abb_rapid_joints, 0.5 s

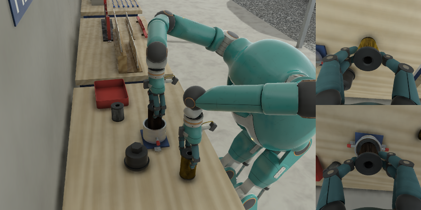R joints 135 42 -89 85 112 -86 -20, 516 -2 143, 1 -1 -100, 0 100 -1, 46, tips 0 -32 145, 12 31 146, -12 31 147. L joints 145 77 -117 112 -69 71 139, 477 229 89, 0 0 -100, 9 100 0, 45, tips 0 32 145, 12 -32 147, -12 -30 146. Torso joints 380. Base. Camera 840 885 775, -30 -79 -54, -94 34 2
T_ROB_R: MoveAbsJ [135.5,41.7,-89.2,84.6,112.2,-86.3,-20.1], vmax, fine, tool0;
T_ROB_R: g_MoveTo 45.6;
T_ROB_R: Set_thumb [0.0,-32.2,145.3];
T_ROB_R: Set_index [11.5,30.6,146.5];
T_ROB_R: Set_middle [-11.5,30.5,146.5];
T_ROB_L: MoveAbsJ [144.6,77.1,-116.8,112.5,-68.6,70.7,139.0], vmax, fine, tool0;
T_ROB_L: g_MoveTo 45.5;
T_ROB_L: Set_thumb [0.0,31.5,145.2];
T_ROB_L: Set_index [11.5,-31.6,146.5];
T_ROB_L: Set_middle [-11.5,-30.5,146.4];
Set_torso [380.1];
Set_base [0.0,0.0,0.0];

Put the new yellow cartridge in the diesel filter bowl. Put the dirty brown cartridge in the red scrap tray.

T_ROB_R: MoveAbsJ [139.7,47.8,-86.7,80.9,115.5,-94.5,-27.0], vmax, fine, tool0;
T_ROB_R: g_MoveTo 31.1;
T_ROB_R: Set_thumb [0.0,-18.3,142.3];
T_ROB_R: Set_index [11.5,20.8,143.9];
T_ROB_R: Set_middle [-11.5,20.6,143.9];
T_ROB_L: MoveAbsJ [149.7,68.4,-110.4,104.9,-60.1,78.1,137.7], vmax, fine, tool0;
T_ROB_L: g_MoveTo 30.6;
T_ROB_L: Set_thumb [0.0,18.2,142.3];
T_ROB_L: Set_index [11.5,-20.6,144.5];
T_ROB_L: Set_middle [-11.5,-20.5,144.4];
Set_base [-0.1,0.1,0.0];
